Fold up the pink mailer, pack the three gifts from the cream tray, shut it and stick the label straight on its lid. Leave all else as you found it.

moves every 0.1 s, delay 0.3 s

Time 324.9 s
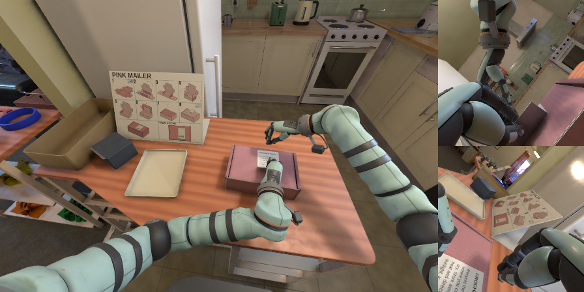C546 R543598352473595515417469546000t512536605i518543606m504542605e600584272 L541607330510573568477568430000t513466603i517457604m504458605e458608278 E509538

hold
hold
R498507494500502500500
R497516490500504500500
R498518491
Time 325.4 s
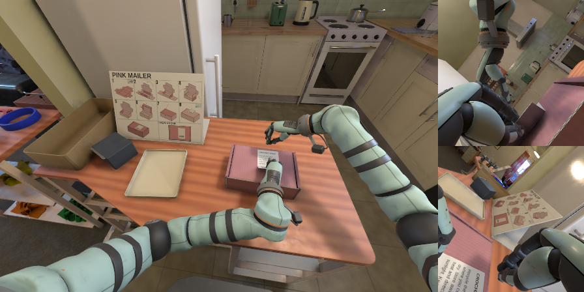C546 R543598352473595515417469546000t512536604i519543606m504542605e600584272 L541607330510573568477568430000t513466603i517457604m504458605e458609277 E509538

R498517494501501500500
R498516497
R499514499
R499508500
Rt501509497i499493498m500497499
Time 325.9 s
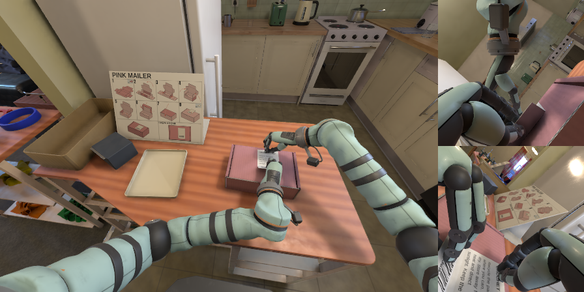C546 R543607349473595517419469550000t512536604i519543606m504542605e600590267 L541607330510573568477568430000t513466603i517457604m504458605e458609278 E509538

Rt502521490i498485493m500492496
Rt504530481i497477487m501488493
Rt505530481i498477487 Lt500494498i500503499m500502499
Lt500498500i500501500m500501500
R500501499 Lt500501500i500499500m500499500
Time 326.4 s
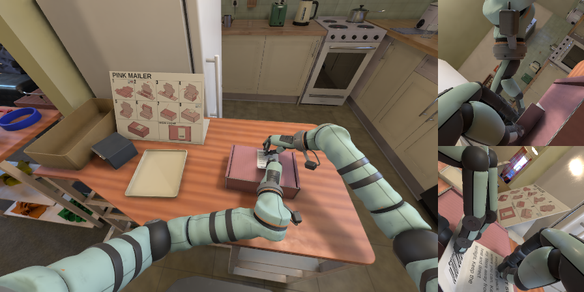C546 R543610349473595517419468550000t510541602i517541605m503541604e600592266 L541607330510573568477568430000t513466604i517457604m504458605e458609278 E509538

Ri498481489 Lt500501500i500499500m500499500
Rt507528482 Lt500502500i500498500m500498500
Lt500503500i500497500m500497500
Lt500507500i500494500m500492500
Rt505519489i499487493m502492496 Lt499514500i500488500m500487500
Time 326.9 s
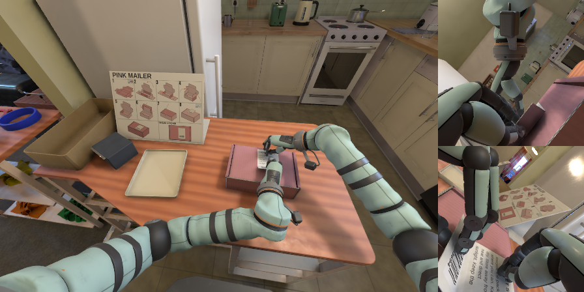C546 R543610349473595517419468549000t510542602i517538604m502541604e600592266 L541607330510573568477568430000t513468604i517455605m504457605e458609278 E509538

Rt503512494i499491496m502495498 Lt499515500i500489501m500487500
Rt502505497i501496498m501497499 Lt499514500
Rt501498500i503501501m500500501 Lt499510499
Rt500498500i503502501m500500501 Lt499509500
Rt499498500 L499499497t499508500i500499500
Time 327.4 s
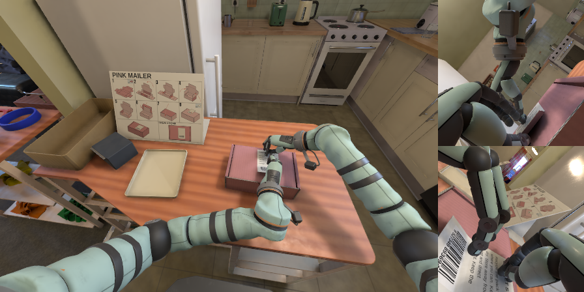C546 R543610349473595517419468549000t510542602i517539604m503541604e600592266 L541607330510573568477568430025t513480604i517443605m503442605e458608278 E509538

Ri501501500m500501501 L497498489
Rt499499499 L495498480499500500500t499507501
L494498477e497507490
Rt498499500 L493497478498500501500t500503501
Rt498499500i501503501m499502502 L492495483496503501500t500502501
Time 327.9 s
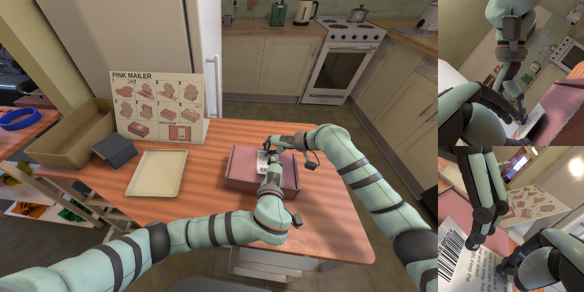C546 R543610349473595517419468549000t511540602i520540605m503541604e600592266 L540607327510573568477568430031t512485603i517441605m503441605e458609277 E509538

L490492488494507501500t500501501
L487490495492510502500
L485489500490512502500t501494500
Ri501502501 L485487502489513502500e481495513
L484487503489513502500t501494500
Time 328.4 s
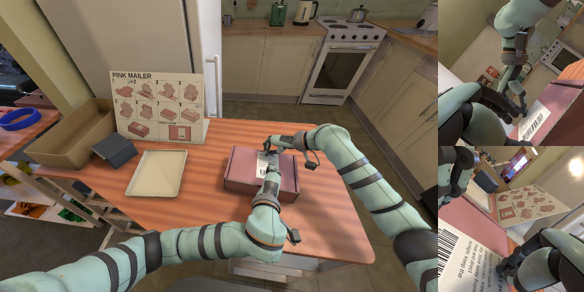C546 R543610349473595517419468549000t511540601i520539605m502540604e600592266 L536605318513578561471562427033t512487605i517441605m503441605e455613273 E509538

Rt498499500i502502501 L481488505489513503500
L478488506491513503500
L471489509493511503500
Ri500501500 L464490512494510503500e463486514
Rt497499499m499503502 L458491514496509504500
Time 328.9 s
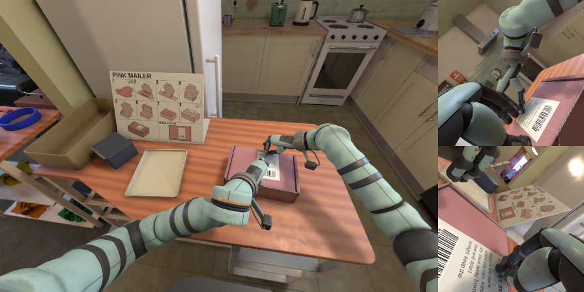C546 R543610349473595517419468549000t511540601i521541605m502540604e600592266 L527599319522589539450545426027t513481605i517441605m503441605e444610279 E509538

L454492516498509505500
L452493517498509504500
Rt498499500 L451493518498508504500
L451493518499508505500
L452493518499508505500
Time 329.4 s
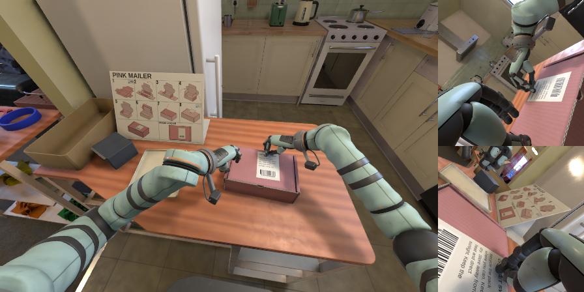C546 R543610349473595517419468549000t511539600i521539605m502540604e600592266 L503594327522594527432535435026t513480605i517441605m503441605e417600285 E509538

L452492517498508505500e463475491
L455492516498507504500
L473495510499504502500
R500501499499500500500 L492498503
L500499500500500501500
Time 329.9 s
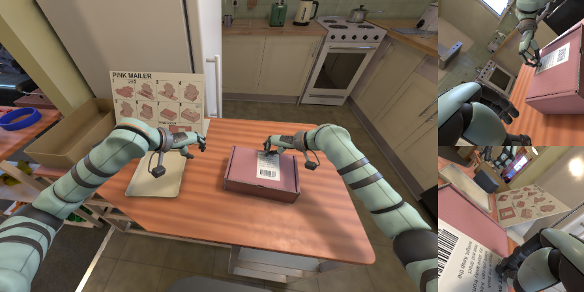C546 R543610349473595517419468549000t511539601i521539605m502540604e600592266 L476591337518596522420527446026t513480605i517441605m503441605e394586280 E509538

L501499499
hold
R500495499
R500489498
R499487494500501500500
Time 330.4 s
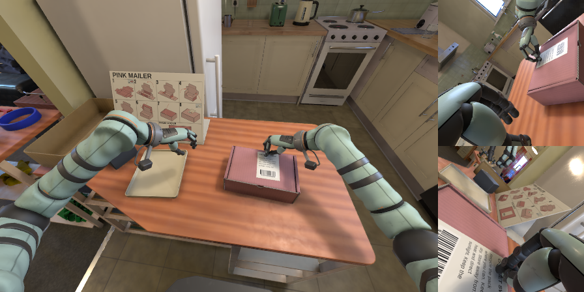C546 R543610349473595516419469550000t511539600i521539605m502540604e600591266 L474590338517596522419526447026t513480605i517441605m503441605e392585280 E509538

R497489487500502500500
R495494479500502500500
R494499474500503500500
R495503481e502510487
R497507491t500499500m500499500
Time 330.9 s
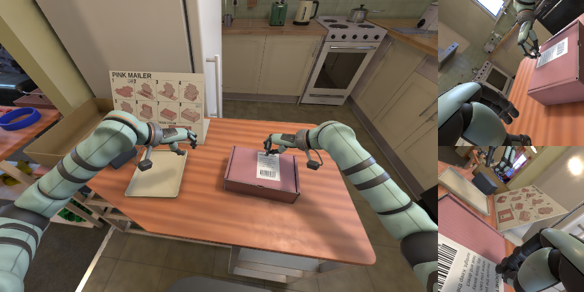C546 R542605345474595517420469551000t510539601i520539605m501543606e602590265 L474590337517596522419526447026t513480605i517441605m503441605e392585279 E509538

R499510496
R500509498t501500500i500502501
R500499499
R500488497
R497487488m501499499
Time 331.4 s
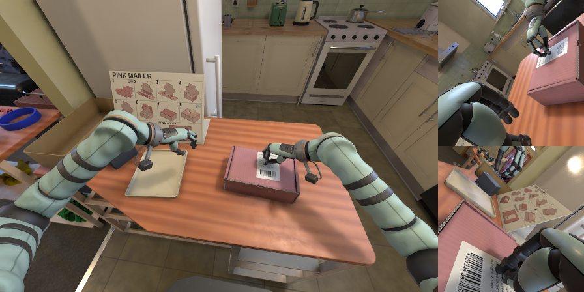C546 R540610338474595517421469553000t510538600i520539605m501542606e604595258 L474590338517596521419526447026t513480605i517441605m503441605e393585279 E509538

R495492478
R495499478
R496505483t500501501i500499500
R498510491t501501501i499499500
R499512497
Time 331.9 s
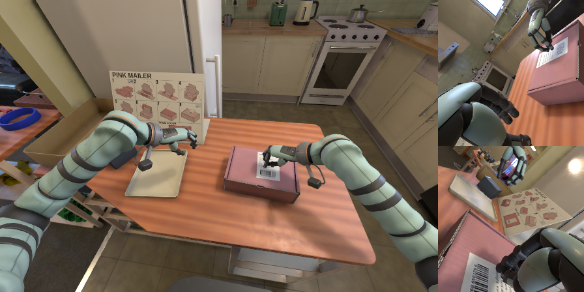C546 R538606331474595517421469553000t511538601i520541605m502543606e607594255 L474590338517596522419526447026t513480605i517441605m503441605e392585280 E509538

R500507499m501498499
R500502499
hold
hold
R500481499i500499500 Lt500503500i500497500m500498500
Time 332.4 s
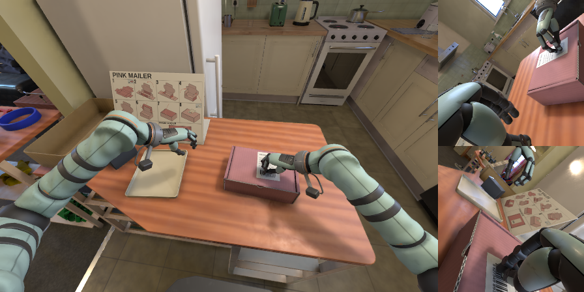C546 R538610330474595518421469553000t511539601i520541605m502543605e607597253 L474590338517596522419526447026t513480605i517441605m503441605e393585280 E509538

R502461498500501500500t500491502i501506502m500507502e507483513 Lt500508500i500492500m500492500
R509459496500503500500t500473503i501523504m499523502 Lt500513500i500487500m500487500
R517468492500504499500t500462501i502536502m499532500 Lt500517500i500484500m500483500
R529480487500507498500t501468500i499530500m501523499 Li500487500
R540490483500510498500m501515498
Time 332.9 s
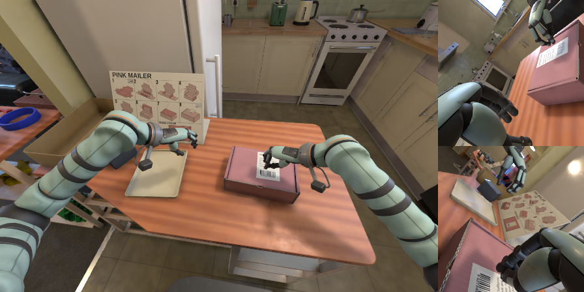C546 R539600329475595518422469554000t511535602i520544606m503546607e608593255 L474590338517596521419526447035t513484605i517436606m503436605e393585279 E509538

R544495482501511498500t501492499i497508497m501508498e523493464
R545496482501511498500t501498500i498503498e519494463
R544496482500511498500e518491463
R544496482500510497500e516488463
R544497482500510497500t500500501i499500500e513488462
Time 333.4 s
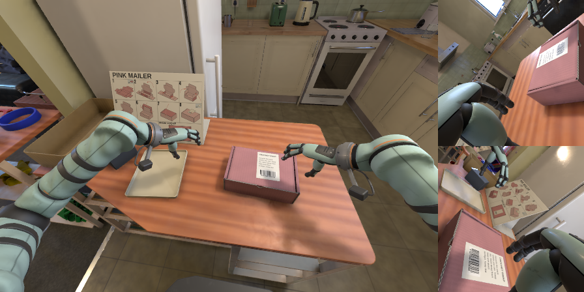C546 R560592321482596523432471568066t512499603i519578606m503578605e622585240 L474590338517596522419526447065t513500605i517421606m503422605e392585280 E509538

R544497482500511498500e510489462
R544496482500512497500e507490464
R541496483500511497500
R526497490
R509499496500502499500
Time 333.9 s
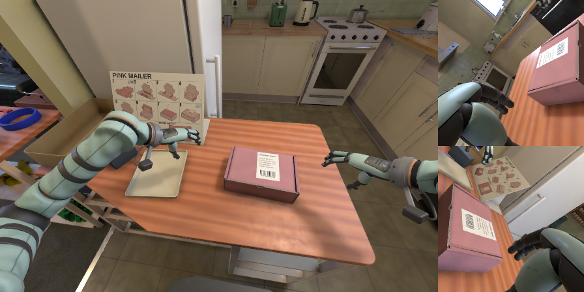C546 R585591311491596526446473580066t512499605i518579606m503578605e629579219 L474591338517596522419526447066t513500605i517421606m503422605e392585280 E509538

hold
R499499500
hold
hold
hold
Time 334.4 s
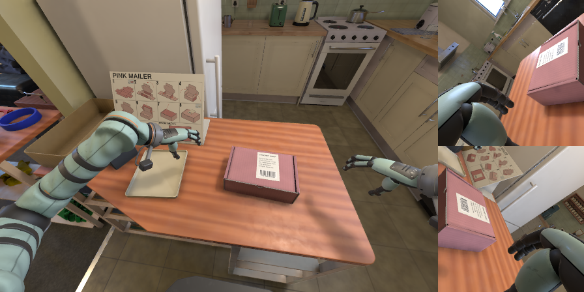C546 R592591309494596527451474583066t512500605i518579606m503578605e630577213 L474591338517596521419526447066t513500605i517421606m503422605e393585280 E509538

hold
hold
hold
hold
hold
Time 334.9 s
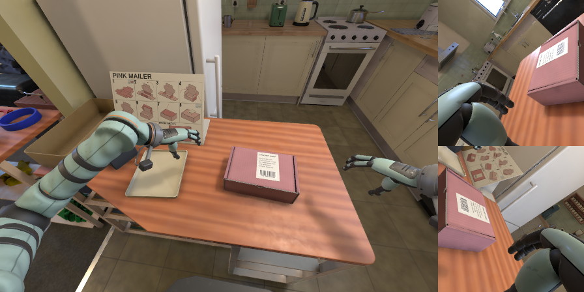C546 R592591309494596526451474583066t512500605i518579606m503578605e630577214 L474591338517596522419526447066t513500605i517421606m503422605e392585280 E509538

hold
hold
hold
hold
hold
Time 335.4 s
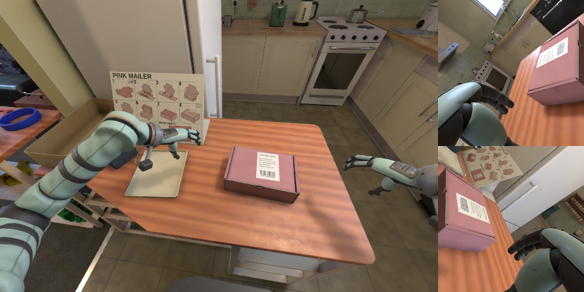C546 R592591309494596526451474583066t512500605i518579606m503578605e630577214 L474591338517596522419526447066t513500605i517421606m503422605e392585280 E509538

done
